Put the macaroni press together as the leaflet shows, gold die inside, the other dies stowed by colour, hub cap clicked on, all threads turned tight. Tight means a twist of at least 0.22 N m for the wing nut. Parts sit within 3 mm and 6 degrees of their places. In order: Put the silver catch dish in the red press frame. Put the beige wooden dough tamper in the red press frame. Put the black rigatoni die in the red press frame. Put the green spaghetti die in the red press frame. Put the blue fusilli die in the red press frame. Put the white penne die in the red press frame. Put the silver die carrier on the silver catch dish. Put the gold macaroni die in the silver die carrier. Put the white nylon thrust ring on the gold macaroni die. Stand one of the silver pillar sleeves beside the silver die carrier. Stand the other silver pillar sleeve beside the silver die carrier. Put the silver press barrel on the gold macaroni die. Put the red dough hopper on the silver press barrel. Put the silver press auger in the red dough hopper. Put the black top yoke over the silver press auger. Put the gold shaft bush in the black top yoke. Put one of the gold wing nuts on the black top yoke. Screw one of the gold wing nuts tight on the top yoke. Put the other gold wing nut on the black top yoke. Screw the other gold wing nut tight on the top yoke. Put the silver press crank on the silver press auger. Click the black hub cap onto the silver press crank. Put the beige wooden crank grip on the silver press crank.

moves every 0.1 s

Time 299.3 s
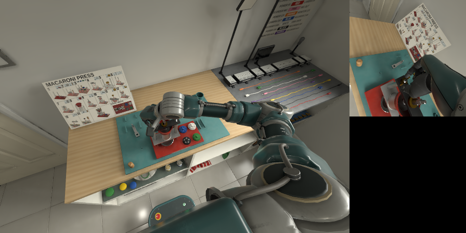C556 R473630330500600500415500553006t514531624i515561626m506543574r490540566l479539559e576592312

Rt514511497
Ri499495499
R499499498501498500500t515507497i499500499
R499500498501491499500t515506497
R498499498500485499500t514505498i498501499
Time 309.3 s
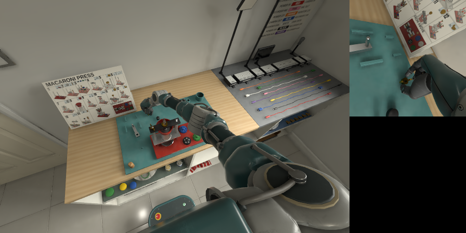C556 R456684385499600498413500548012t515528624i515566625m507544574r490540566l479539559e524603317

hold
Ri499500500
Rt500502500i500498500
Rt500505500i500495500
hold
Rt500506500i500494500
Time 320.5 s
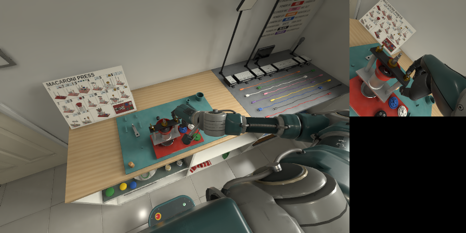C555 R504632339482596523439470573021t515523625i516574626m506544574r490540566l479539559e606575290

R519500501
R518500496
R512500491i499496500
R505499488i499494500
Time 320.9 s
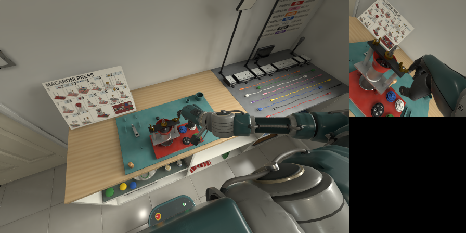C556 R510632337482595524439470573023t515523625i514578626m506544574r490540566l479539559e609568287

R497499487i500493499
R491500487i501492499
R485500489i501492499
R482500492
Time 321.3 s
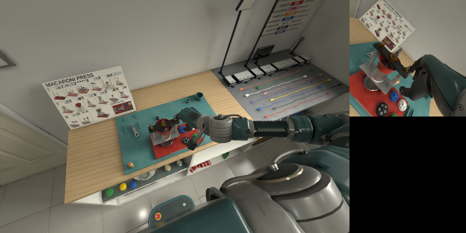C556 R507632334482595524439470574020t515523625i514570625m506544574r490540566l479539559e608570287

R480500496
R481500501
R486501506i500504501
R492501510i500505501
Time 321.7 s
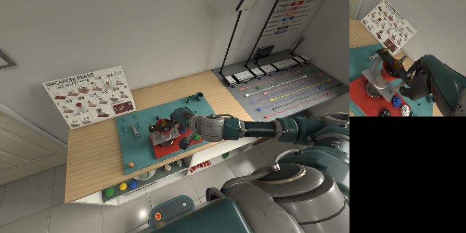C555 R500632335482596524439470574017t515523625i515566624m506544574r490540566l479539559e605578290

R501500511i500506501
R507500511i500507501
R508499508i499507501
hold
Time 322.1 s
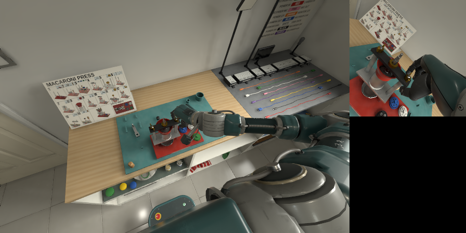C555 R503632338482596523439471573021t515523625i516572626m506544574r490540566l479539559e606576290

hold
hold
Ri498501500
Ri498500500
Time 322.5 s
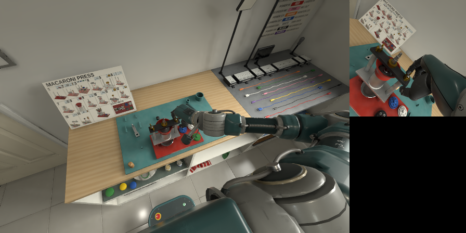C555 R503632338482596523439471573021t515523625i515573626m506544574r490540566l479539559e606576290

hold
Ri499499500
R505500501
R513500502i499499500
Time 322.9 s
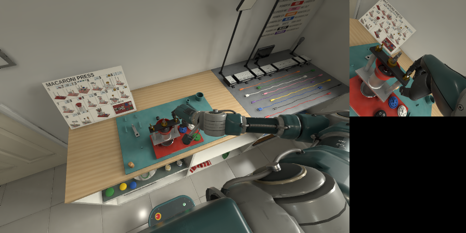C556 R504632339482596523439470573021t515523625i515574626m506544574r490540566l479539559e606575290

R518500500i499498500
R517500496i500496499
R512499492i500495499
R505499488i501494499
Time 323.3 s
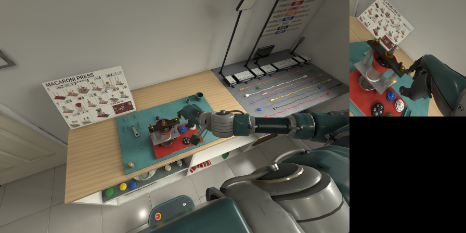C556 R510632337482595524439470573021t515523625i514574626m506544574r490540566l479539559e609568287

R498500486
R491500486i501495499
R485500489
R482500493
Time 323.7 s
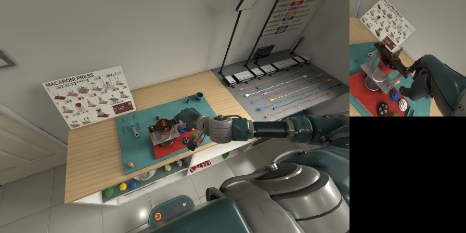C556 R506633333482595524439470574019t515523625i515569625m506544574r490540566l479539559e608571287

R481500497
R481500501
R485500506i500504501
R492500510i500505502
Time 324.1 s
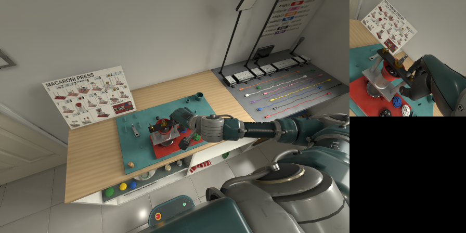C555 R500633334482596523439471574018t515523625i515566624m506544574r490540566l479539559e605579290

R501500512i500506502
R507499512i500506501
R513500509i499506500
R518500506i499505500
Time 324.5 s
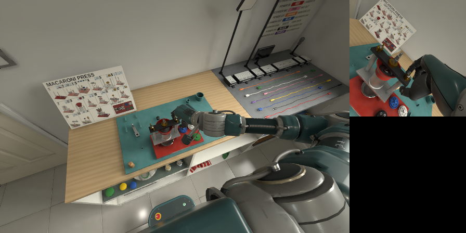C555 R504633338482596523439470573022t515523625i516574626m506544574r490540566l479539559e606576290

R518500502i498502500
R515499499i498498500
R510495497i499496499
R505490497t500501500i500497499
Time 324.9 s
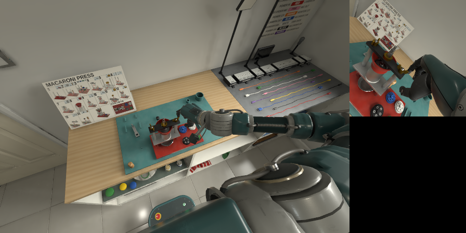C556 R509632339482596524439470573023t515523625i514577626m506544574r490540566l479539559e609569287

R500485498497500497500t500507500
R497484500491500492500t500505500
R492487502489497490500t500504499i501494500m500500499
R485491503490492490500t500507498i501489499m500500497r500500497l500500498
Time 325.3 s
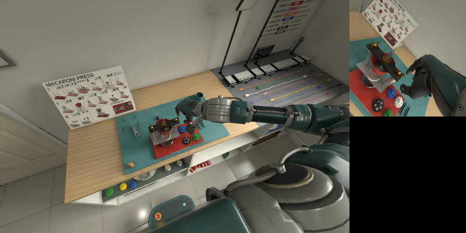C555 R508626339492599511434486574015t516528624i515572625m506544573r490540566l479539559e607569291

R481494504492489491500t499501500i500498500m500500501r500500501l500500501
R479495504493488492500t500501500i500497500r500500501l500500501e479512525
R484496502495480494500t500500501i500497501e484504519
R492497500498468497500t500502500i500496500
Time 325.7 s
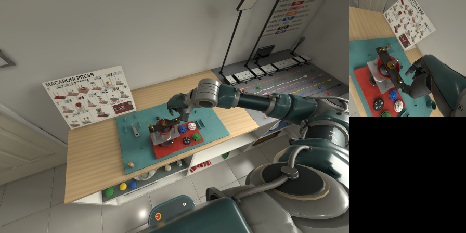C556 R501624340501600501417500555010t515531624i515567626m506544574r490540566l479539560e600574300

R499499499499460499500i500495500
R501500499500458500500t499500500i500498499
R500500499500457500500t500504499i500494499m500500498r500500499l500500499
R499500500500457500500t500501500i500498500m499500500r500500501l501500500
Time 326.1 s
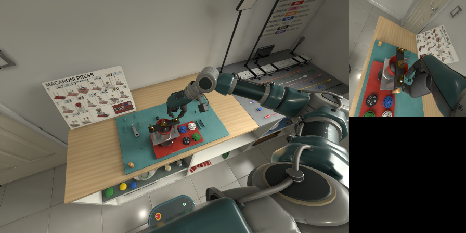C556 R501624340501600500400501496005t515533624i516562625m506544574r490540566l479539559e596574304

R499499500500457500500i500499500r501500500
R499500499500457500500t501505499i501496499m500500499r500500499l500500499
R499500498500457499500t500499500i500499500m501500500r499500500l499500500
R499500498500456499500t500503499i500496499m500500499r500500499l500500499
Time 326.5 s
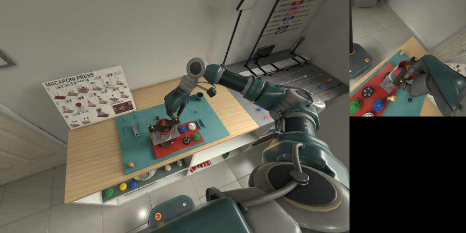C556 R501624340500600500422500438002t515535623i516560625m507544573r490540565l478539559e586579312

R500500498500456499500t499497501i499502501m500500501r500500501l500500501
R500500499500457499500t500501500i500499500r501500500l501500500e467500521
R500500499500457498500t501506499i501495499m500500498r500500498l500500498
R500500499501457498500t500499501i500501501m500500501r500500501l501500500e468493519
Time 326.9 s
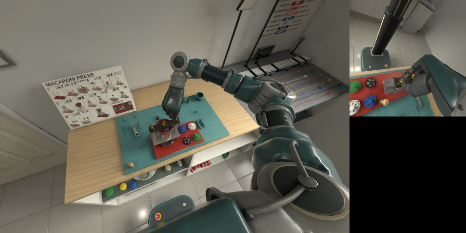C556 R501624339500600500474500403000t516537623i516556624m506544573r490540565l479539558e572580320

R500500498500464499500m500500501r500500501l500500501e477487515
R499499497500476500500i499504501e487484511
R499499496500488500500t500498500
R500499497500496500500
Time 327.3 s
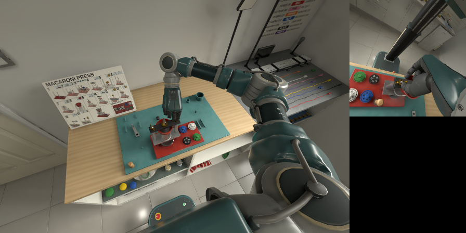C556 R501624339499600500505500400004t515533624i515560626m506544574r490540566l479539560e566575325

hold
R499500499
hold
hold
R499505499500503500500
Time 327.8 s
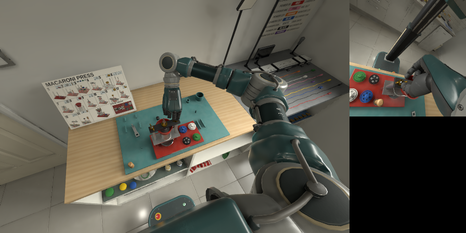C556 R501624339499600500505500400004t515533624i515561626m506544574r490540566l479539560e566575325

R498511499500506500500
R499513499500507500500
R499511498500508500500
R499506498500516500500e511500495
